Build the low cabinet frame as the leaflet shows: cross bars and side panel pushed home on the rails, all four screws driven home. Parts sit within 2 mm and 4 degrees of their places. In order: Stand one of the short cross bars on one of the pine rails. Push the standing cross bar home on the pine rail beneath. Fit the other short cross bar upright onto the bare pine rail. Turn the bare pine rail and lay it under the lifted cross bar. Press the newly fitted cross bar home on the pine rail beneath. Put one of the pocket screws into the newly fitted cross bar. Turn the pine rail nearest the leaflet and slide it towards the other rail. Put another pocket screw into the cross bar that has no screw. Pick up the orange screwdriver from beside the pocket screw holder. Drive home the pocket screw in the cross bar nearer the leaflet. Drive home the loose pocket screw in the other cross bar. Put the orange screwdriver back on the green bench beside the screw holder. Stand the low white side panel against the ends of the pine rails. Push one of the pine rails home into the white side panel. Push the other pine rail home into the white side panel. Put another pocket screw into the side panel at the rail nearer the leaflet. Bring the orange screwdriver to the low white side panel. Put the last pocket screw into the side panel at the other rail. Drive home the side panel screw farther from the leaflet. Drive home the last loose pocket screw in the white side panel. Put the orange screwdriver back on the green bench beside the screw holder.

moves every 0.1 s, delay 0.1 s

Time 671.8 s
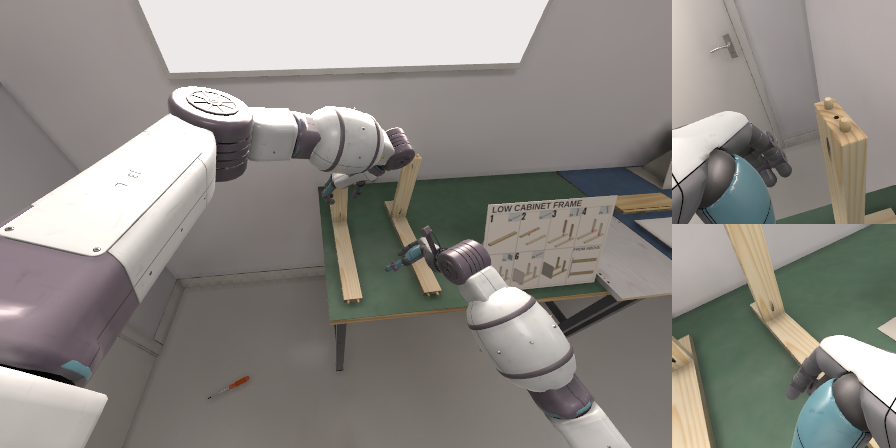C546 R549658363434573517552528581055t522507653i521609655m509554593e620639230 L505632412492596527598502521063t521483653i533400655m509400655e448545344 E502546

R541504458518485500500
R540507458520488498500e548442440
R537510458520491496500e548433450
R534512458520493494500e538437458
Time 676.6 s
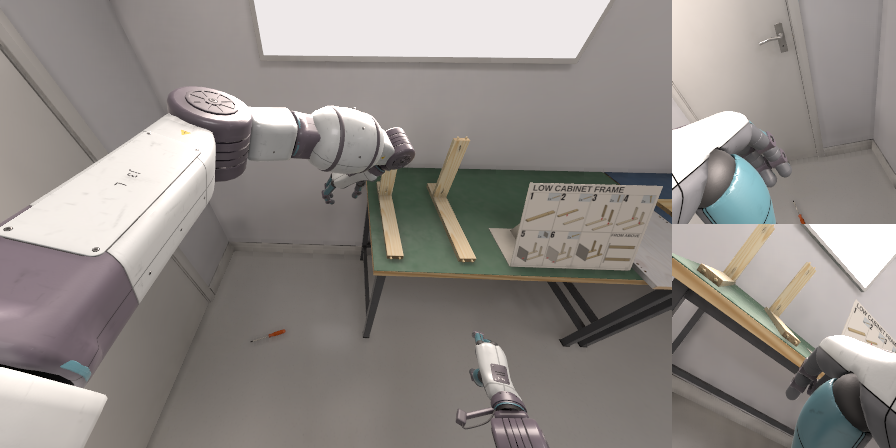C546 R601693306522587544520452585055t522507653i521609655m509554593e571635148 L505631412492596527598502521063t521483653i533400655m509401655e449545345 E502546

hold
hold
hold
L500500499
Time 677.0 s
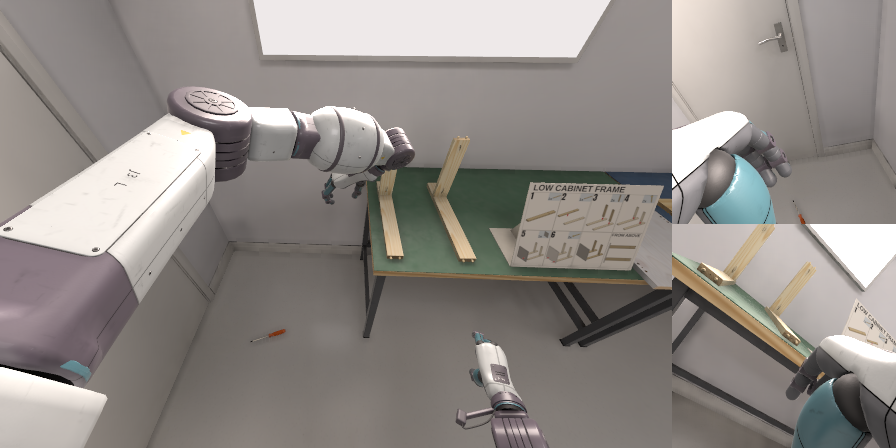C546 R601693305522587544520452585055t522507653i521609655m509554593e571635147 L505632412492596527598502521063t521483653i533400655m509401655e448545344 E502546

L502502498499500499500
L505506497498499497500
L507509495497499494500
L510512493496499492500
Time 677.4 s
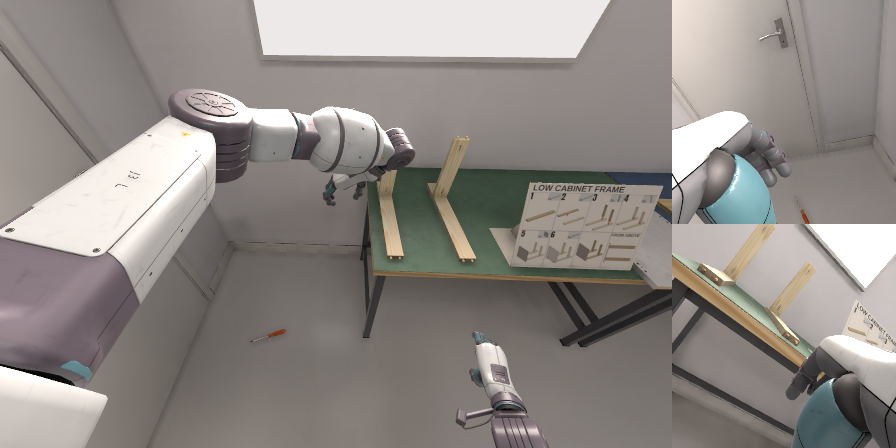C546 R601693305522587544520452585055t522507653i521609655m509554593e571635147 L506633411494597525598500521063t521483653i533400655m509401655e448546344 E502546

L513514491495498490500
L517515488494497488500
L519517487492497486500
L523518485491497484500
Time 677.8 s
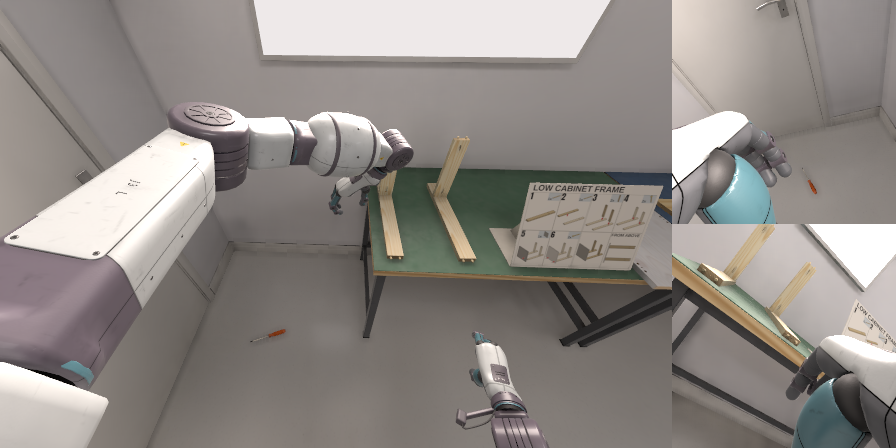C546 R601693305521587544520452585055t522507653i521609655m509554593e571635147 L513639406508598518596488525062t521483653i533400655m509401655e446550344 E502546

L525517485491496482500
L528516483490494480500
L529514483489493478500
L532512483488492476500
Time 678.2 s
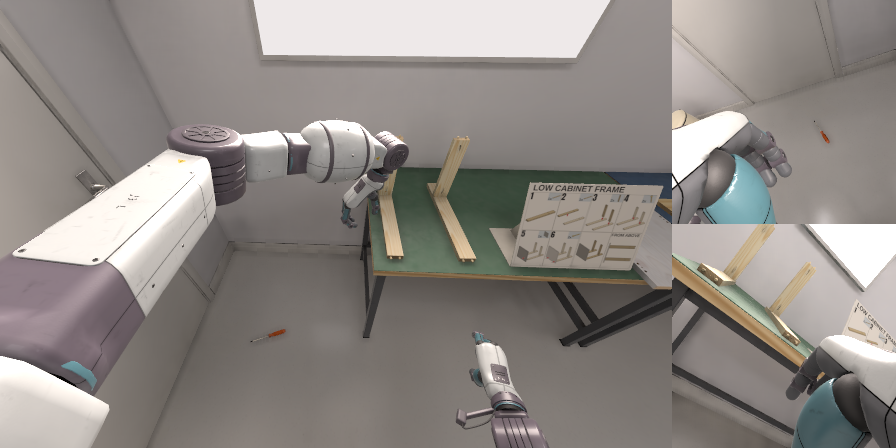C546 R601693305521587544520452585055t522507653i521609655m509554593e571635147 L524646399531595507589469534062t521483653i533400655m509401655e443558343 E502546

L532508485488491474500e484533493
L532503487488489473500e483535491
L530498491487488472500e482536490
L528492496487486471500
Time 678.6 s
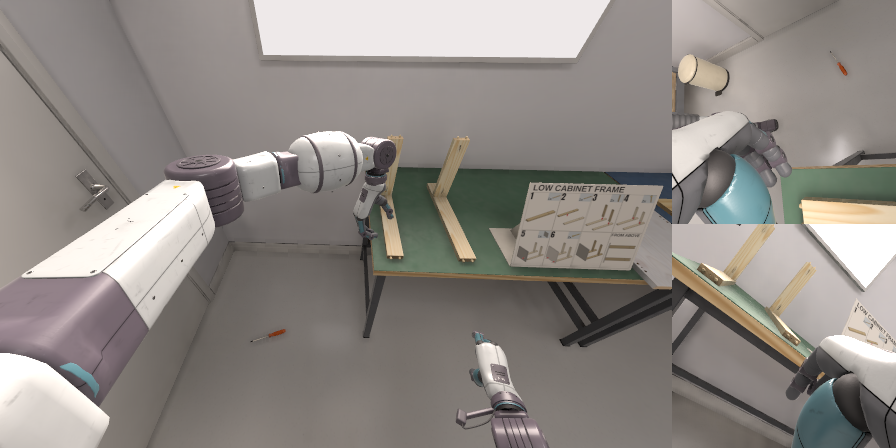C546 R601693305521587544520452585055t522507653i521609655m509554593e571635147 L539648393561579499568448552062t521483653i533400655m509401655e438570341 E502546

L524488502487484470500
L519483508487482469500
L511479515487480468500
L503479520487478468500
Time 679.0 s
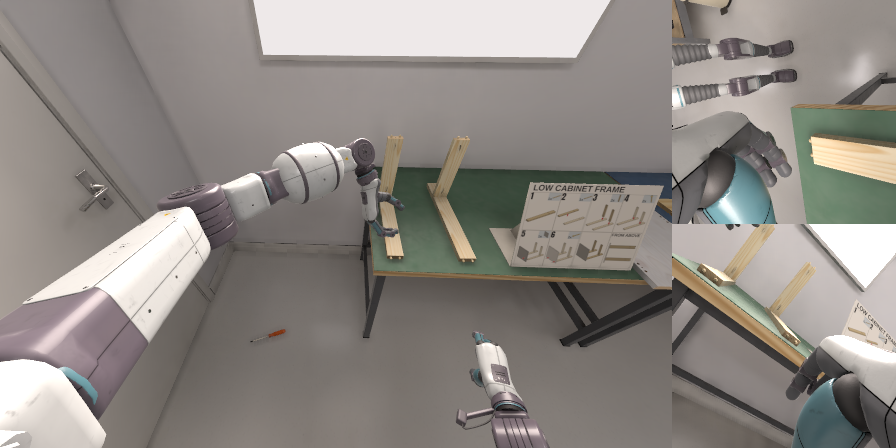C546 R601693305521587544520452585055t522507653i521609655m509554593e571635147 L549641394587549504530440574062t521483653i533400655m509401655e431583336 E502546

L500485520488478468500
L503498513490478470500e478543473
L507508507490477473500e481542471
L509506507486475475500e487541470
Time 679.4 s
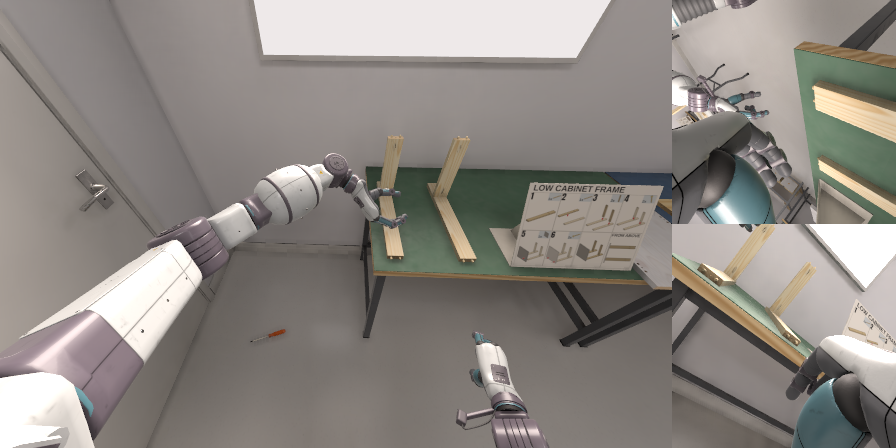C546 R601693305521587544520452585055t522507653i521609655m509554593e571635147 L552636402595514527483450585062t521483653i533400655m509401655e423599327 E502546

L506502512480474476500e495543469
L501502516476474477500e501543468
L493506520474474477500e503543466
L485511521472473478500
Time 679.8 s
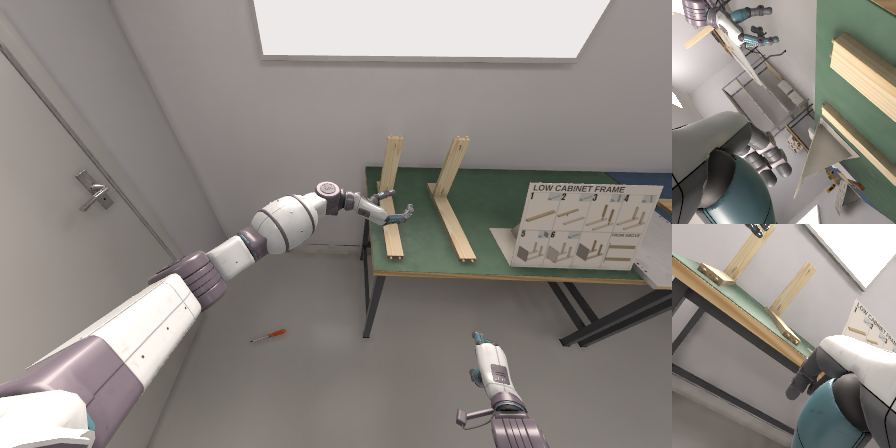C546 R601693305521587544520452585055t522507653i521609655m509554593e571635147 L553636409581499558442486581062t521483653i533400655m509401655e420615316 E502546

L477519521470473479500
L470526520470474479500
L464534518470475480500
L459543515469475480500
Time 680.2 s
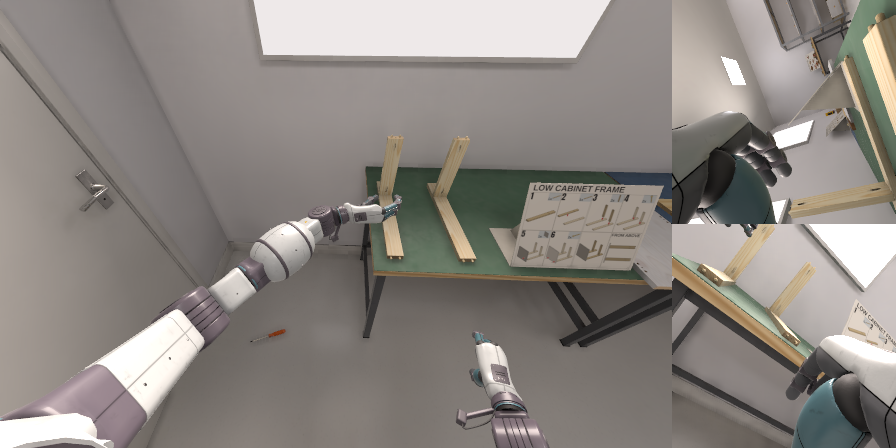C546 R601693305521587544520452585055t522507653i521609655m509554593e571635147 L542644418557509582421534551062t521483653i533400655m509401655e421629303 E502546

L456548511468475481500
L453556504468476482500e503529456
L451559498468477483500e503526456
L450564492469477483500e504525455
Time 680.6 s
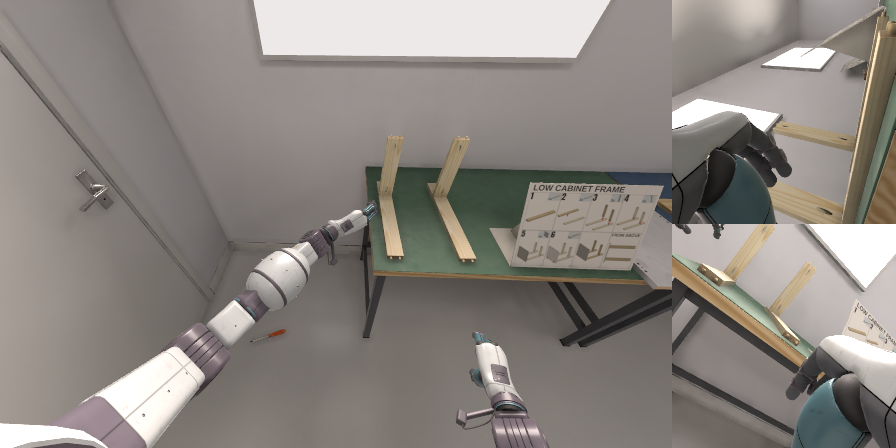C546 R601693305521587544520452585055t522507653i521609655m509554593e571635147 L524665422534537586425566501062t521483653i533400655m509401655e422642287 E502546

L451567485469478484500e506524454
L451570478470479485500e506522455
L444568478470477486500
L428565486471475490500
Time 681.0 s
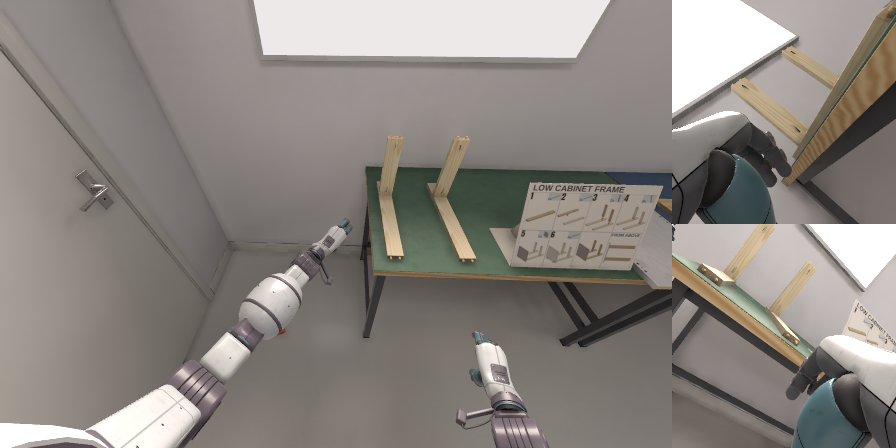C546 R601693305521587544520452585055t522507653i521609655m509554593e571635147 L503693416522566572447570452062t521483653i533400655m509401655e423650270 E502546

L412556498475474495500
L405547503478474499500
L408543498479475500500
L414540490480477500500
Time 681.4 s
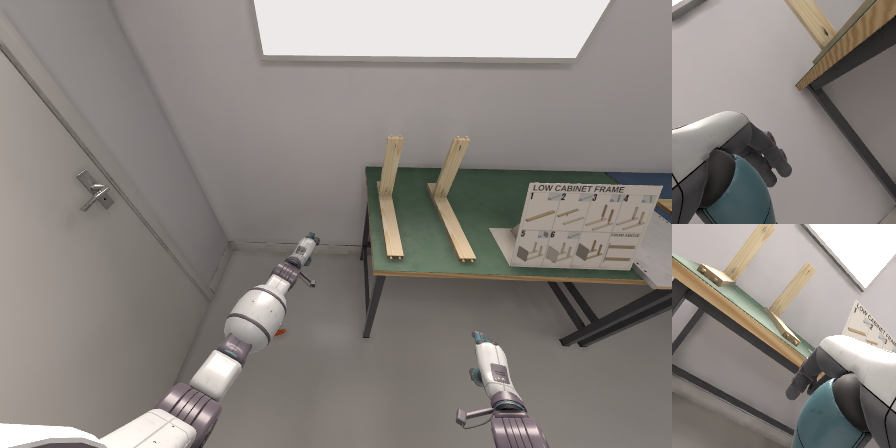C546 R601693305521587544520452585055t522507653i521609655m509554593e571635147 L468716414507586550476550417062t521483653i533400655m509401655e422654261 E502546

L422535484481479499500
L429533479483480499500e505504491
L437531476484482499500e508505492
L446528474485483498500
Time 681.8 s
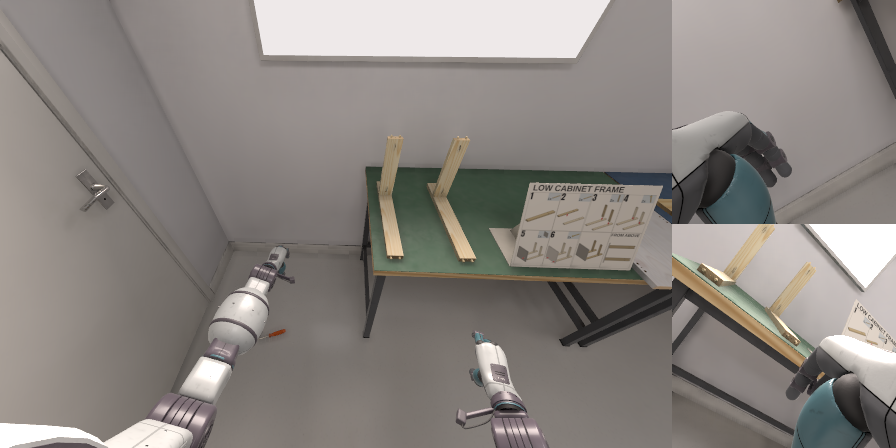C546 R601693305521587544520452585055t522507653i521609655m509554593e571635147 L437731406498596528502528404062t521483653i533400655m509401655e421654258 E502546

L453523476487485498500
L460520476488487498500
L466518478490489499500e503501497
L473514481492491499500e504502497
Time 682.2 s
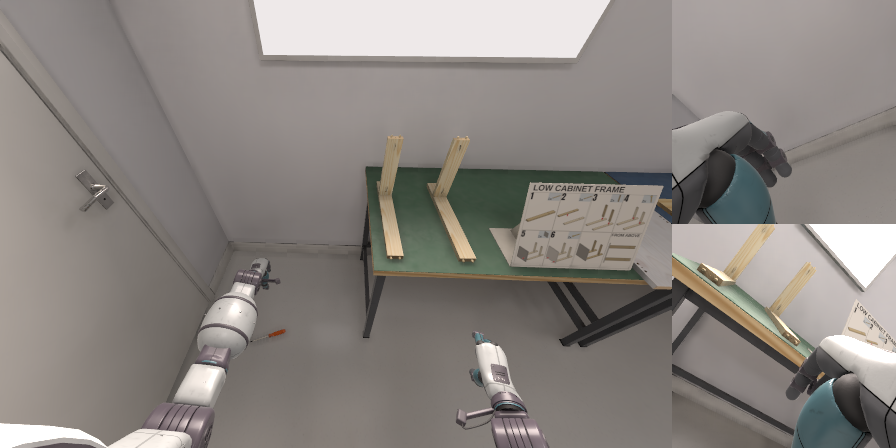C546 R601693305521587544520452585055t522507653i521609655m509554593e571635147 L418741395499600510522510403062t521483653i533400655m509401655e421655255 E502546

L480511484493493499500e504501498
L485508487494495499500
L491504492496497500500
L495503495498498500500
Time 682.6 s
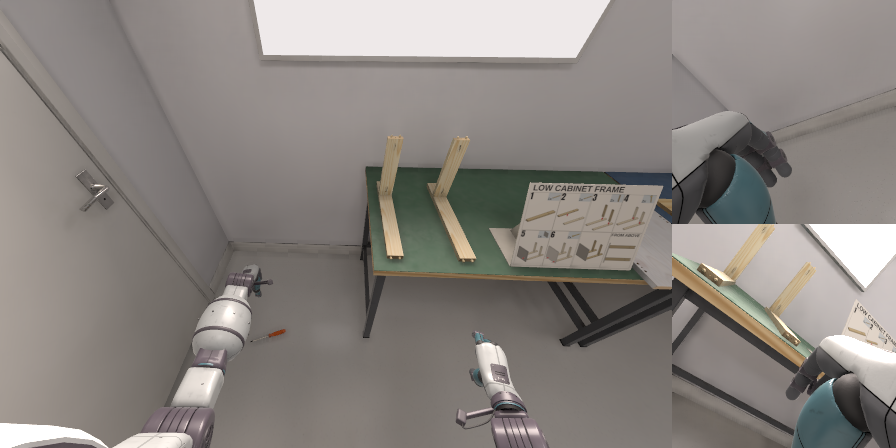C546 R601693305521587544520452585055t522507653i521609655m509554593e571635147 L411745389500600501531501405062t521483653i533400655m509401655e422656254 E502546

hold
hold
L500499501
hold
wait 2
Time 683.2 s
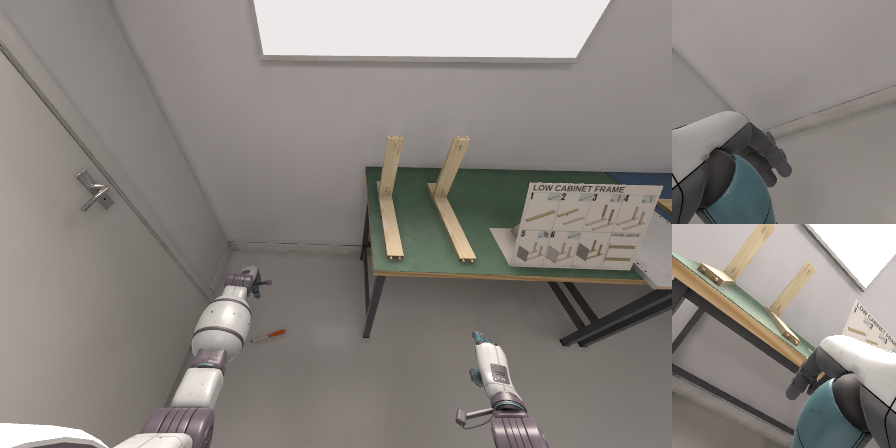C546 R601693305522587544520452585055t522507653i521609655m509554593e571635147 L410745388500600500532500405062t521483653i533400655m509401655e422656254 E502546

hold
hold
L500499501
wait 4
R500502499 L500503498
R500506498499500500500e497502500 L500508496e502506498
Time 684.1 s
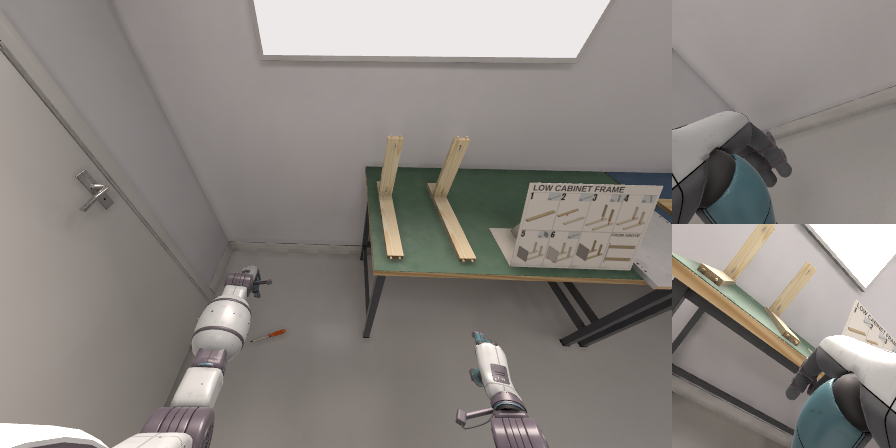C546 R601693305522587544520452585055t522507653i521609655m509554593e571635147 L410745388500600500532500405062t521483653i533400655m509401655e422656254 E502546

R500511497e495504500 L500514495499500500500e503512497
R500515497e495506500 L500518495e502517497
R500516499500500500500e494509501 L500517498e501520498
R499518499e494512502 L500518499500500500500e500523498
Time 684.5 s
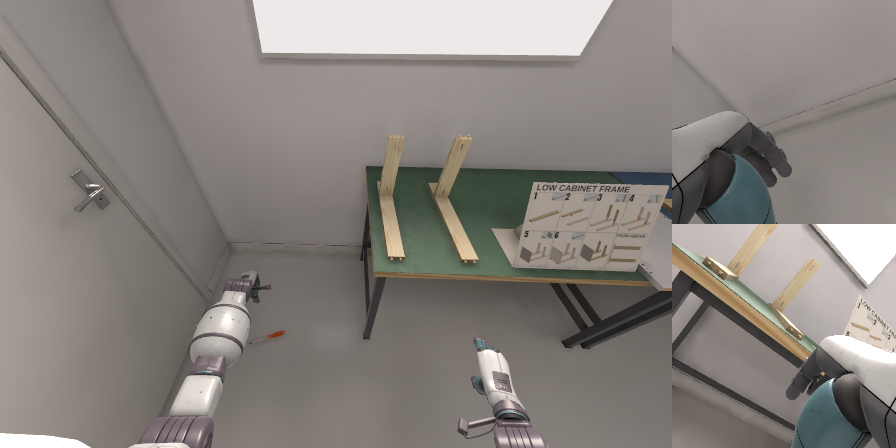C546 R601694300521588543520453586055t522507653i521609655m509554593e569633143 L410747382500600498532499405062t521483653i533400655m509401655e422656249 E502546

R499522499e493515502 L501523499e500527498
R500524500500500500500e493518503 L500524500e501529499
R500526501e493520504 L500526501e502528500
R500526501e494520503 L500526501e501527501
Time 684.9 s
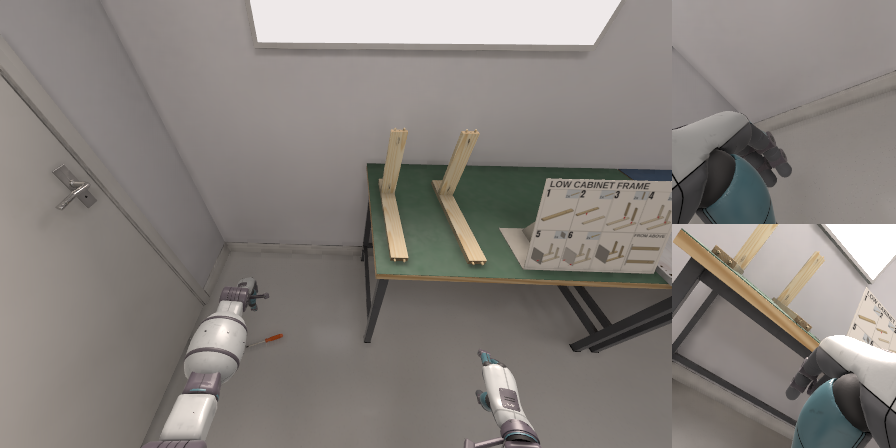C546 R600693291521588542520454586055t522507653i521609655m509554593e566628136 L409747373500600498532498405062t521483653i533400655m509401655e422656240 E502546

R500523500e495519502 L501523501e500527500
R500521501e496520502 L500520502e500527499
R500521500e497520501 L500520501e500527499
R500522501e497520501 L500521501e500526499
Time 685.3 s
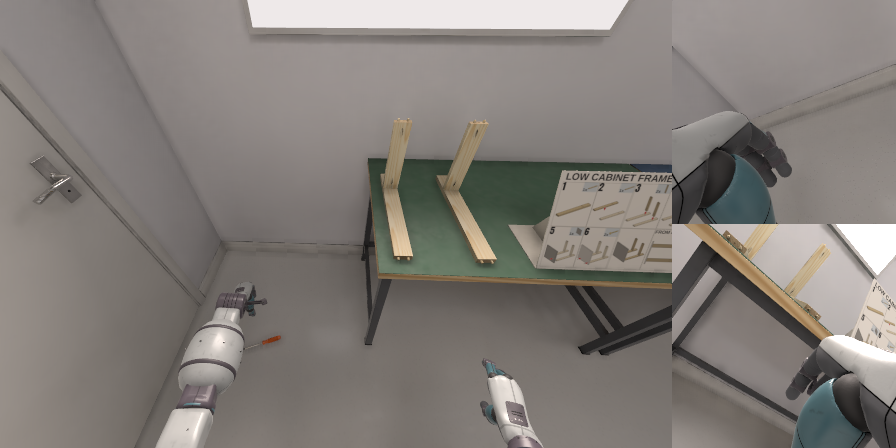C546 R600691285521588542520454586055t522507653i521609655m509554593e564625131 L409745367500600498532498405062t521483653i533400655m509401655e422656234 E502546

R500522501e497520502 L500521501e501525500
R500521501e498519501 L500520501e501524499
R500521501501500500500e498519501 L501521502e501524500
R500519501e498520501 L500519502e500524500
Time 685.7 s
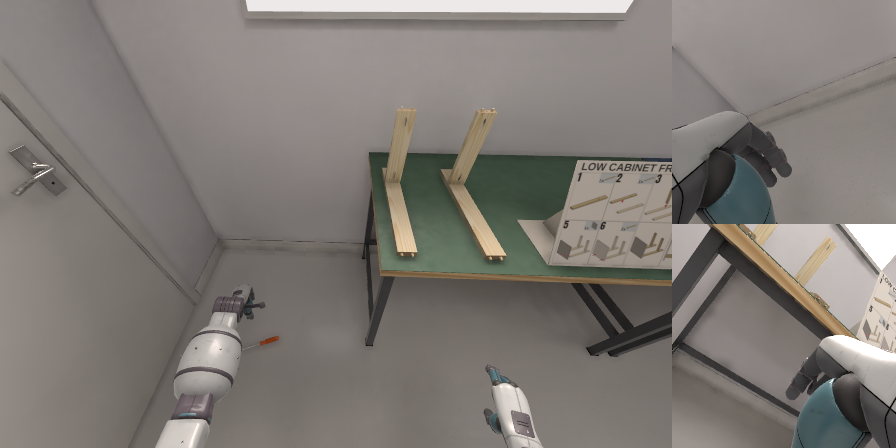C546 R600690281521588542520454586055t522507653i521609655m509554593e563622127 L409743363500600498532498405062t521483653i533400655m509401655e422655229 E502546

R500522501e497521501 L500521501e500524499
R500521500e498520501 L500521501e500524499
R500523500e498521502 L500523501e501523500
R500522501e498520502 L500522501e501523499
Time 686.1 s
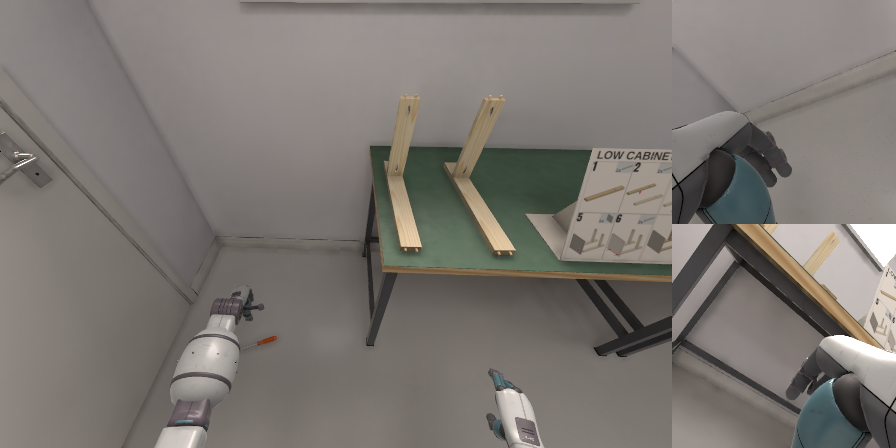C546 R599688278521588543520453586055t522507653i521609655m509554593e562620125 L409741361500600498532498405062t521483653i533400655m509401655e422655227 E502546

R501524501e497521502 L500523500e501522499
R501522500e498520502 L500522501501500500500e501522500
R500521500e498519501 L500521501e501521500
R500520501e498519501 L500520501e501521500
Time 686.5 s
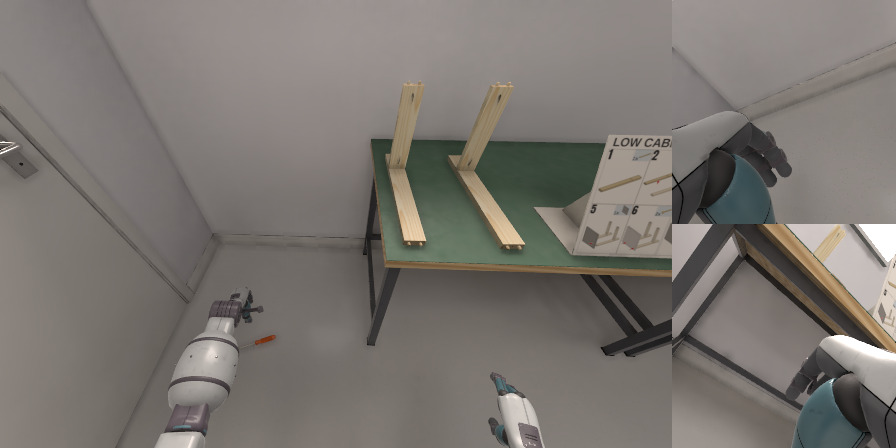C546 R600688276521588543520453586055t522507653i521609655m509554593e561619123 L409741359500600499532499405062t521483653i533400655m509401655e422654224 E502546

R500521501e498519502 L500521500e500521500
R500523500e498519502 L500523500e501521500
R500523500e498519502 L500522500e501521501
R500522500e498519502 L500521501e501521501
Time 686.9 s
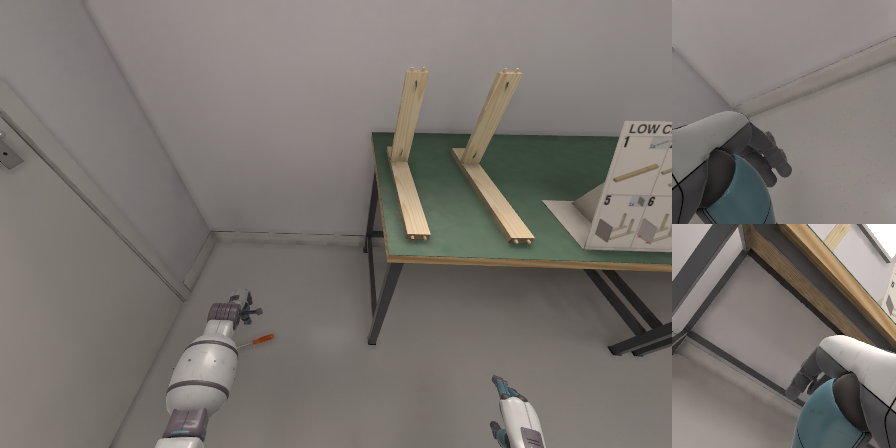C546 R599687274521588543520453586055t522507653i521609655m509554593e561618122 L409740357500600499532499405062t521483653i533400655m509401655e422654222 E502546

R500521501e498519501 L500520501e500521500
R500522500e498519502 L500522501e501522501
R500523500e498519502 L500524500e501522500
R500522500e498519501 L500523500e501522500
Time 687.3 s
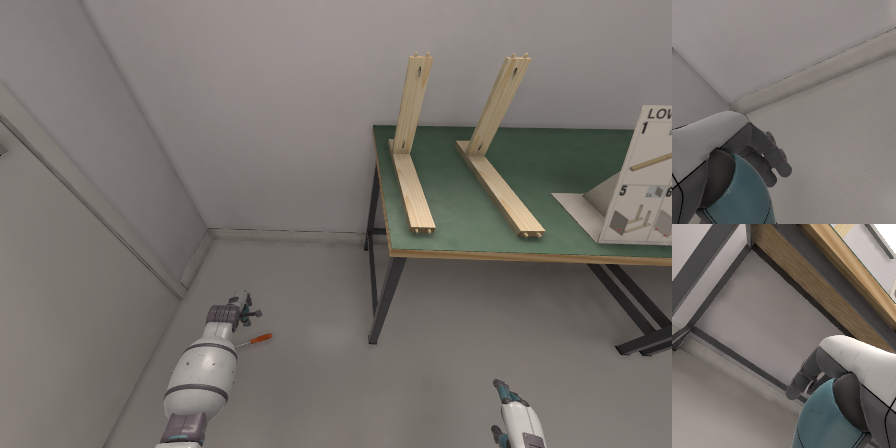C546 R599687273521588543520453586055t522507653i521609655m509554593e560617120 L409740355500600499532499405062t521483653i533400655m509401655e423653221 E502546

R500522501e498519502 L500522500e500522500
R500522500e498519502 L500521500e501522500
R500522500e498518502 L500522500e501522500
R499521500e498518501 L500521501e501522500
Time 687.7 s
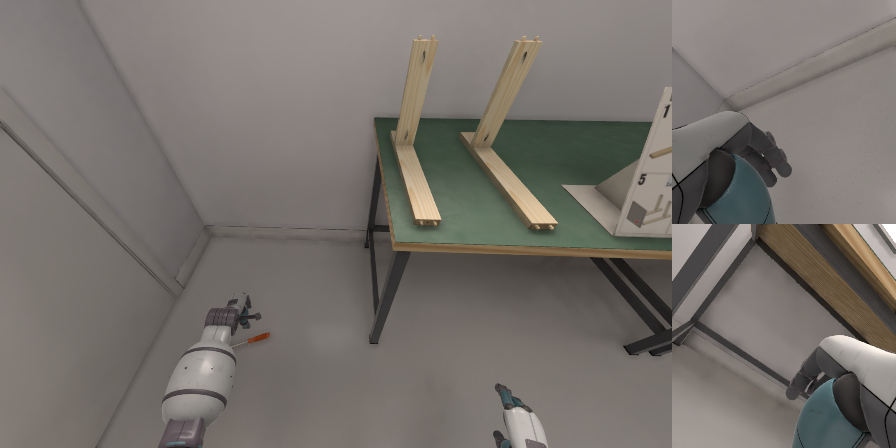C546 R599687270521588543520453586055t522507653i521609655m509554593e559615119 L409740353500600499532499405062t521483653i533400655m509401655e423653218 E502546

R499521501e498519502 L500522501e500523500
R500522500e498519502 L500522500e500524499
R501523500e499519502 L500523500e500524499
R500523500501500500500e499519502 L500522500e501524499
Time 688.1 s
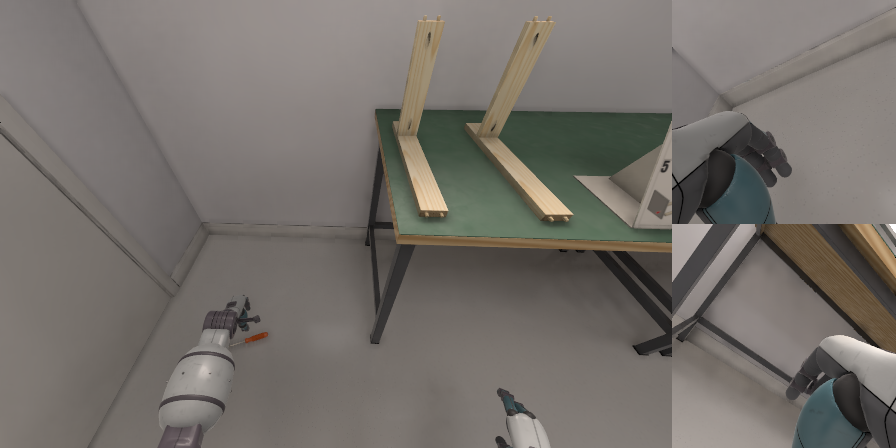C546 R599686267521588543520453586055t522507653i521609655m509554593e558613116 L409739350500600499532499405062t521483653i533400655m509401655e423652215 E502546

R500523501e498519502 L500523500e501524500
R500522501e497519502 L500522501e501524500
R500520501e498518502 L500519501e501524499
R500517500e499517501 L500515501e500524498
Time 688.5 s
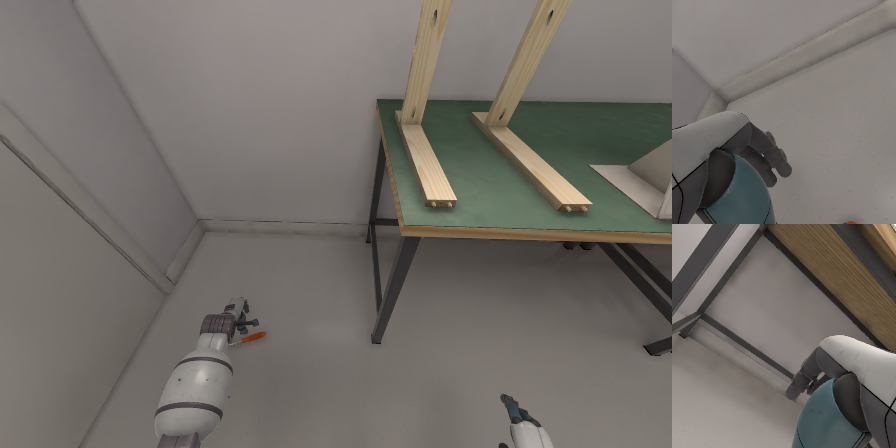C546 R599685264521587544520452586055t522507653i521609655m509554593e557610114 L408737347500600499532499405062t521483653i533400655m509401655e423652212 E502546

R500513500e499514500 L500512501e500522498
R500509500e499510500 L500508501e500515499
R500505501 L500505501501500500500e501508500
L500502501
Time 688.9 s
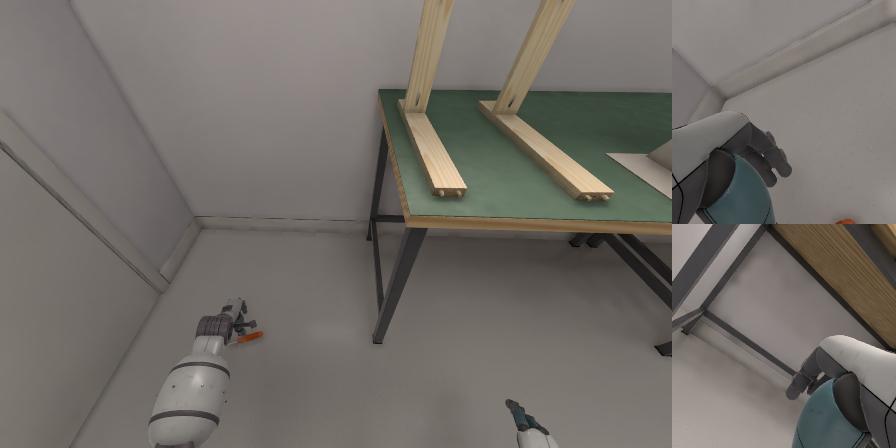C546 R599681261521587544520452586055t522507653i521609655m509554593e557606111 L408733344500600499532499405062t521483653i533400655m509401655e423651208 E502546

R500501500
L500501500
hold
hold
L501518499t500497500i500502500m500503500e489498503
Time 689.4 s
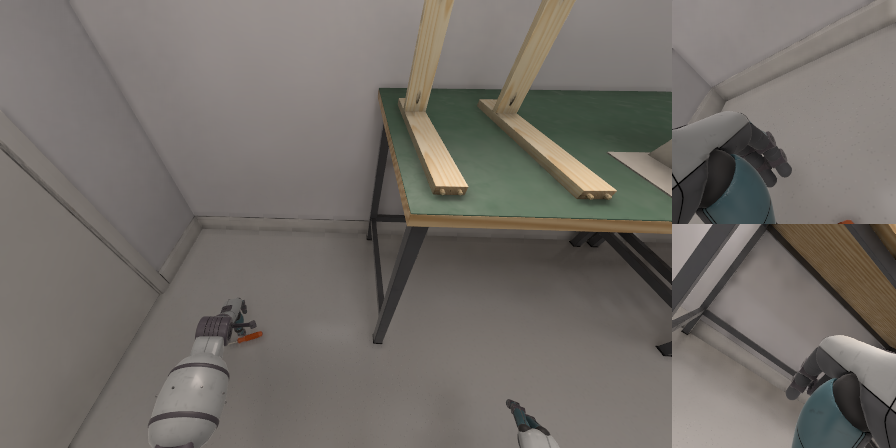C546 R599681261521587544520452585055t522507653i521609655m509554593e557606111 L408733344500600500532500405062t521483653i533400655m509401655e423651208 E502546

L502536497500501500500t500494500i500506500m500506500e485497507
L501548495i500509500e482496511
L502548495500501500500t500495500i500505500m501506500e489498513
L501547495t500496500i500505500m501505500e498500515
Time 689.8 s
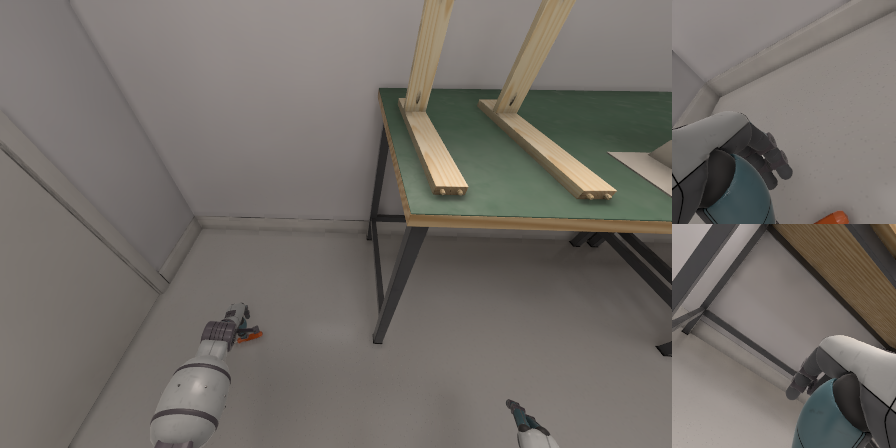C546 R599681261521587544520452586055t522507653i521609655m509554593e557606111 L409744343500600500531500405053t521479653i533406655m509405655e419650211 E502546

L502545495500501500500t500496500e507501517
L502534497t500501500i500501500m500501500e508500515
L501522498t500496499i500503499m499503499
L500512500t500498500i500501500m500501500
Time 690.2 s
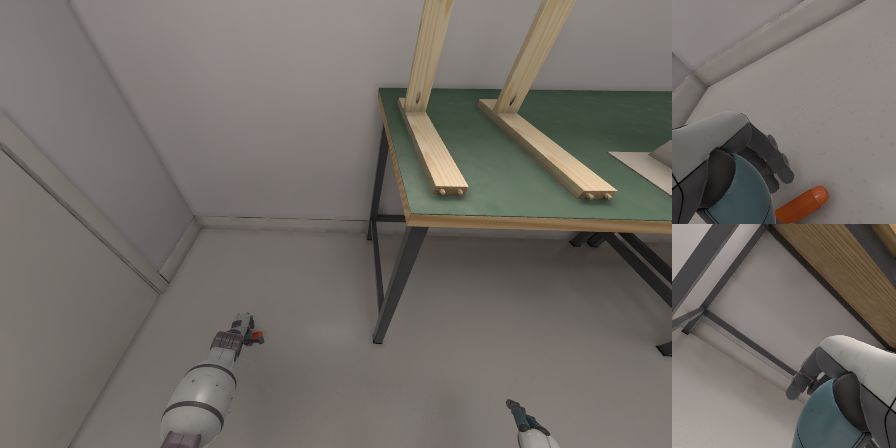C546 R599681261521587544520452586055t522507653i521609655m509554593e557606111 L409762342500600500530500405045t521475653i533410655m509410655e419650217 E502546

L500509500t500498500
L500507500m500499500
L500505500
L499503500
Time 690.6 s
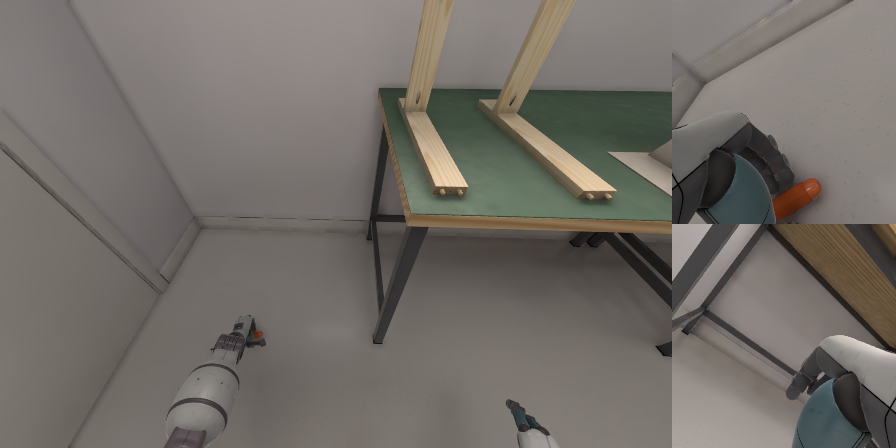C546 R599681261521587544520452586055t522507653i521609655m509554593e557606111 L410766342500600500530500405042t521473653i533411655m509411655e421650220 E502546

hold
hold
hold
L500501500
L500503500
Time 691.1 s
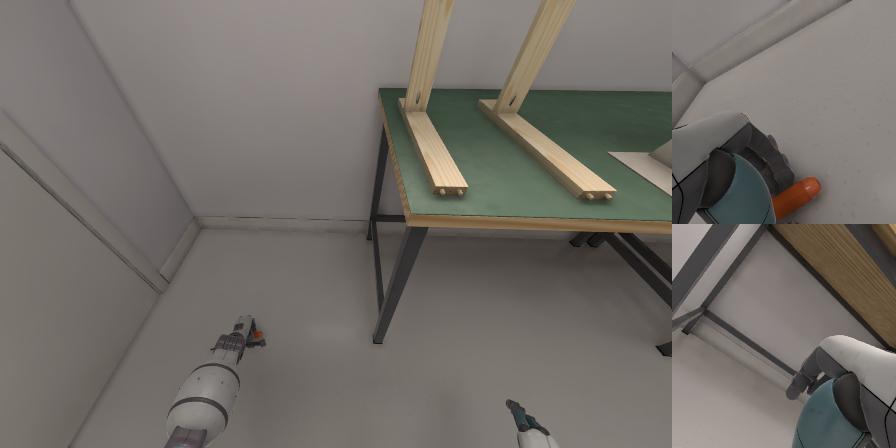C546 R599681261521587544520452585055t522507653i521609655m509554593e557606111 L409767342500600500530500405042t521474653i533411655m509411654e421650221 E502546

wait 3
L500502499
L500503499
hold
hold
Lt500498500i500502500m500502500
L500501499t500495500i500505500m500505500
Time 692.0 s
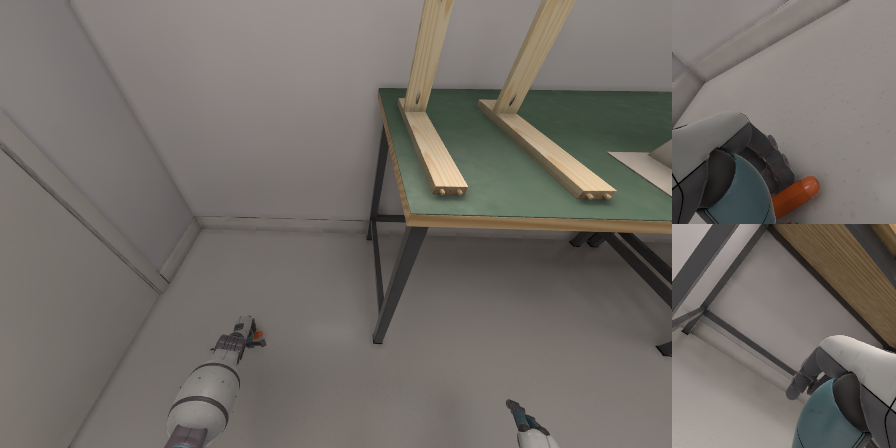C546 R599681261521587544520452585055t522507653i521609655m509554593e557607111 L409767342500600500530500405042t521474653i533411655m509411654e421650221 E502546

hold
L500501499t500495500i500506500m500505500
Lt500495500i500506500m500505500
Lt500495500i500506500m500505500
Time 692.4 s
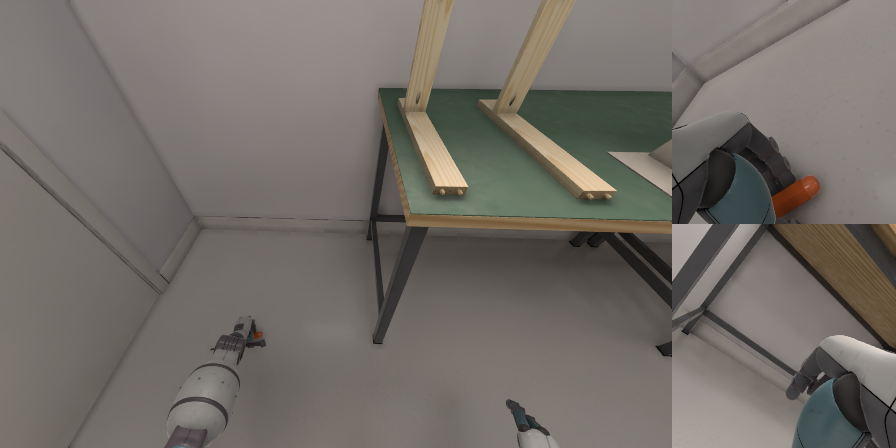C546 R599681261521587544520452585055t522507653i521609655m509554593e557606111 L409767341500600500530500405034t521471653i533417655m509416654e421650221 E502546

Lt500494500i500506500m500505500
Lt500493500i500506500m500505500
Lt500492500i500506500m500505500
Lt500491499i500506500m500505500
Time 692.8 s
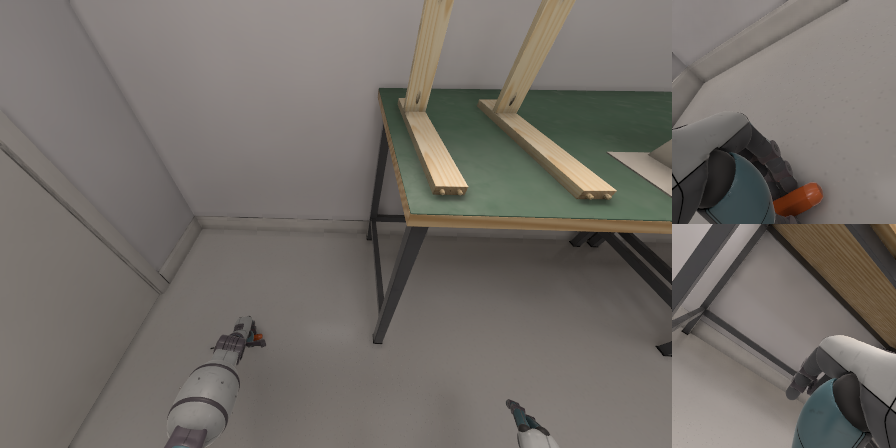C546 R599681261521587544520452585055t522507653i521609655m509554593e557607111 L410767341500600499530499405025t521469654i534424655m509422655e421650221 E502546

L500502500t500492498i500503499m500502499
Lt501484496i499506498m500505498
Lt502476493i498509496m499508496
Lt503474492i498510496m499509495
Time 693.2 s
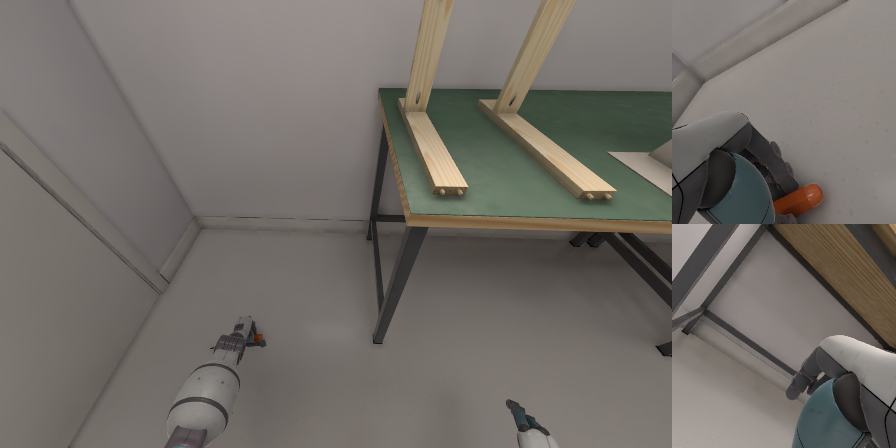C546 R599681261521587544520452585055t522507653i521609655m509554593e557607111 L410767341500600499530499405022t521467654i534426655m509424655e421650221 E502546

Lt503474493i498511496m499510496
hold
hold
hold
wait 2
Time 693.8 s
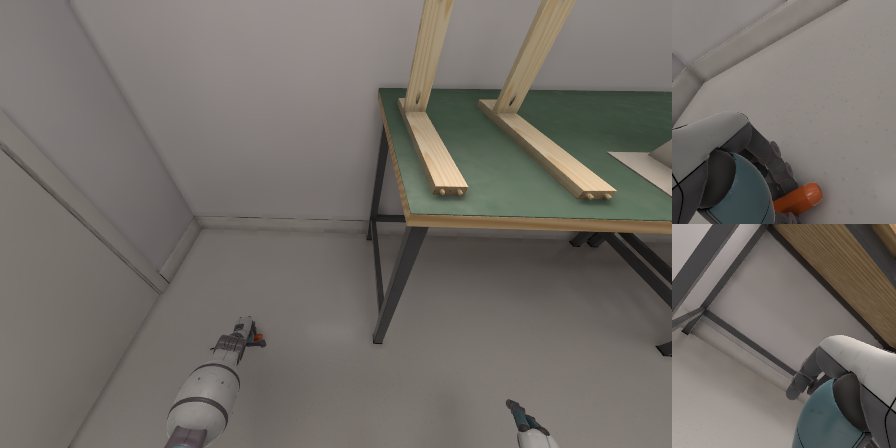C546 R599681261521587544520452585055t522507653i521609655m509554593e557607111 L410767341500600499530499405021t521466654i533426655m509424654e421650221 E502546

L500498501
L500493501
L500486500
L500479500
L500469500
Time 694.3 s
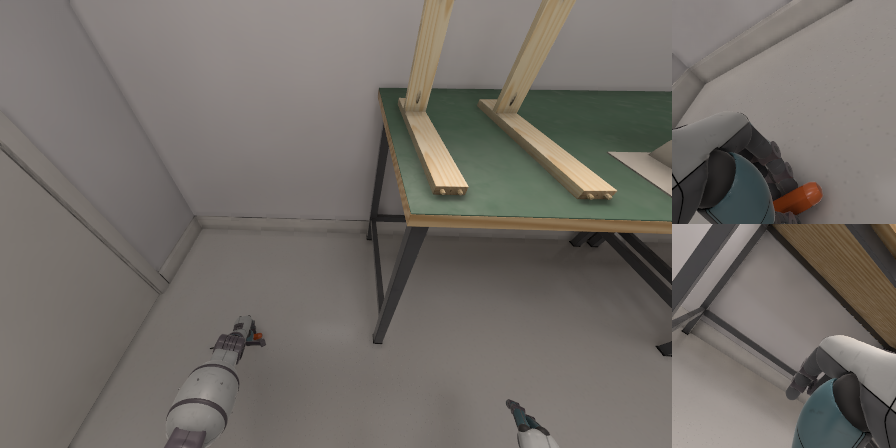C546 R599681261521587544520452586055t522507653i521609655m509554593e557606111 L410765341500600500530500405021t521466654i533425655m509424655e420650219 E502546

L500461500
L500455500
L500456500
L500470500
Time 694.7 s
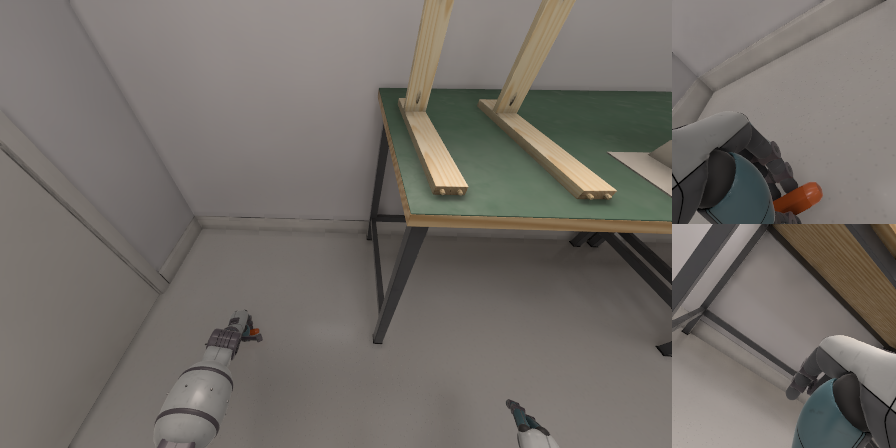C546 R599681261521587544520452585055t522507653i521609655m509554593e557606111 L410750341500600500530500405021t521466654i533425655m509424655e417650211 E502546

hold
hold
L500501501
hold
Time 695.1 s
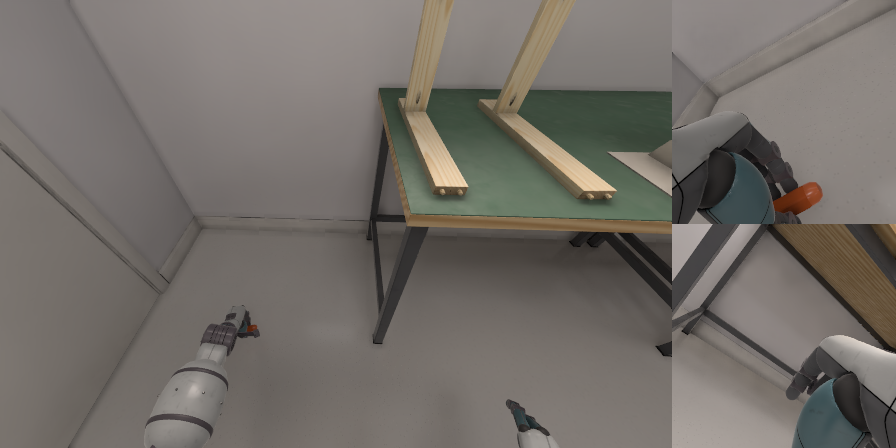C546 R599681261521587544520452586055t522507653i521609655m509554593e557606111 L410742341500600500530500405021t521466654i533425655m509424655e415649208 E502546

hold
L500499500
R500498500 L500497500
R500495500e499497500 L500494500e500495500
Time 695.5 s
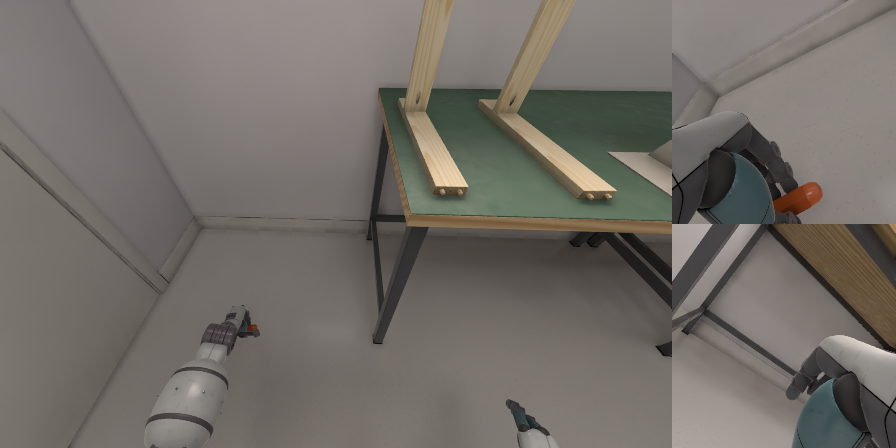C546 R599681261521587544520452586055t522507653i521609655m509554593e557606111 L410742341500600500530500405021t521466654i533425655m509424655e415649208 E502546

R500491500e499493500 L500491501e502491501
R500488501501500500500e499490500 L500487501e503486501
R500485501e500488499 L500484501e504483501
R500481501e500485499 L499480501e504480500
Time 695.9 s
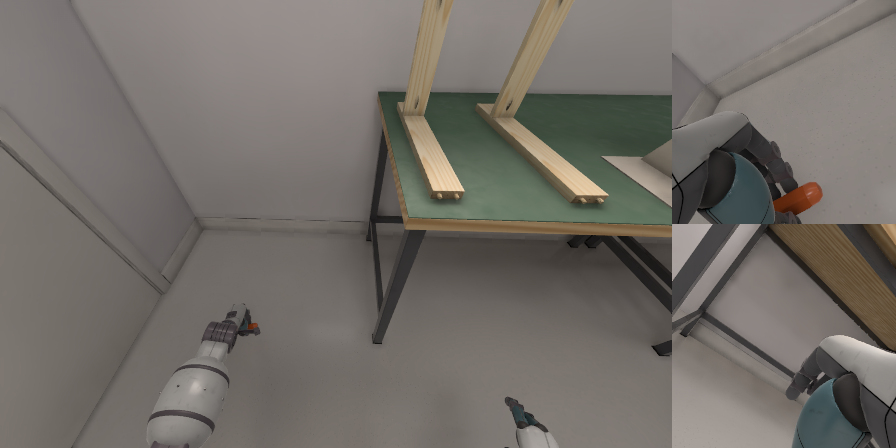C546 R599681263521587545520451585055t522507653i521609655m509554593e556609112 L410743343500600500530500405021t521466654i533425655m509424655e416651210 E502546

R500478500e500482498 L500477501e504478500
R500475500e501481498 L500475500e503477499
R500472500e502480497 L500472500e502477498
R500475500e501481498 L500475500500500500500e502477499
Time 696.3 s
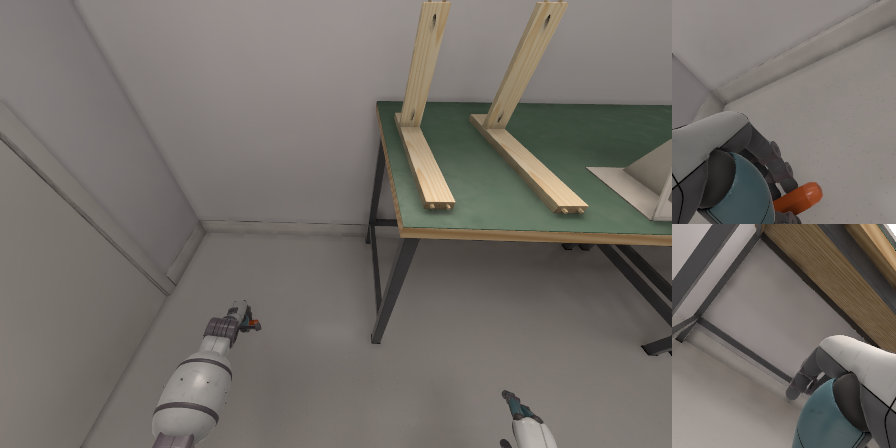C546 R599681266521587545520451585055t522507653i521609655m509554593e557612115 L410743347500600500530500405021t521466654i533425655m509424655e417652213 E502546

R500478500e500482498 L500477500e503477500
R500480500e500482499 L501479500e503477501
R500479500e501482499 L500478501e502477500
R500478500e501482499 L500478501e502478500
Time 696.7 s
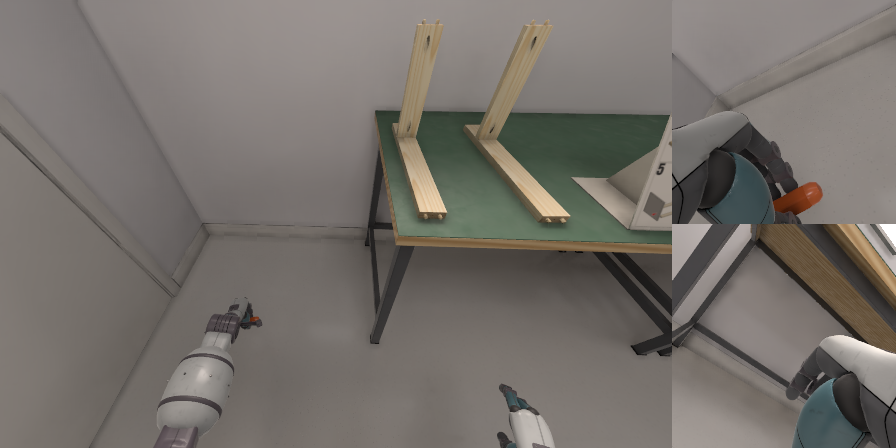C546 R599682270521587545520451585055t522507653i521609655m509554593e557614117 L410743350500600500530500405021t521466654i533425655m509424655e419653216 E502546

R500477500e501482498 L500477500e502478500
R500478500e500482499 L501479500e502478500
R500478500e500482499 L500478500e501478500
R500479501e500483499 L500479500t502476493i498512496m500511495e501479500
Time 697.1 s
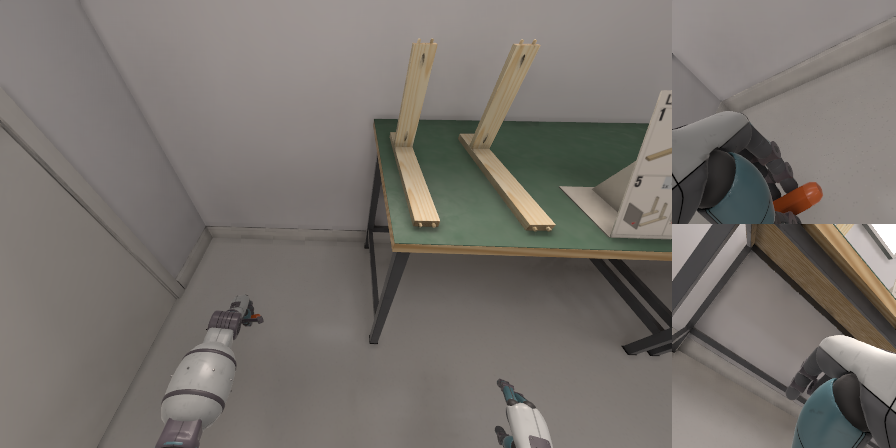C546 R599683272521587545520451585055t522507653i521609655m509554593e558617119 L410744353500600500530500405021t521466654i533425655m509424655e419653219 E502546

R500479501e501483499 L500478500e501479499
R500479500e501482499 L500478500e501479499
R500478500e500481498 L499478500e501479499
R500478500e500482499 L499478501e501479500
